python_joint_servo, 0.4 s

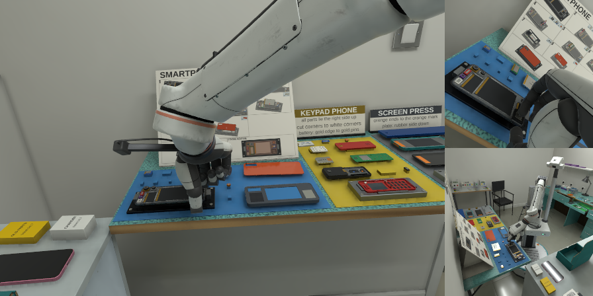R joints 15 -3 124 -62 46 69, 530 -229 21, 3 -8 -100, 47 -88 8, 10, tips 25 44 155, 25 89 155, 9 62 105, -14 57 94, -31 56 85. Torso joints 422. Camera 199 216 378, 47 -79 -39, -87 -48 -6
arm.servo_j([0.264, -0.055, 2.159, -1.081, 0.805, 1.196])
arm.gripper.move(0.010)
arm.move_thumb(0.025, 0.044, 0.155)
arm.move_index(0.025, 0.089, 0.155)
arm.move_middle(0.009, 0.062, 0.105)
arm.move_ring(-0.014, 0.057, 0.094)
arm.move_little(-0.031, 0.056, 0.085)
torso.move(0.422)

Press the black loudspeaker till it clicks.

arm.servo_j([0.264, -0.019, 2.185, -1.124, 0.763, 1.280])
arm.gripper.move(0.011)
arm.move_thumb(0.025, 0.045, 0.155)
arm.move_index(0.025, 0.090, 0.157)
arm.move_ring(-0.014, 0.058, 0.094)
arm.move_little(-0.030, 0.056, 0.085)
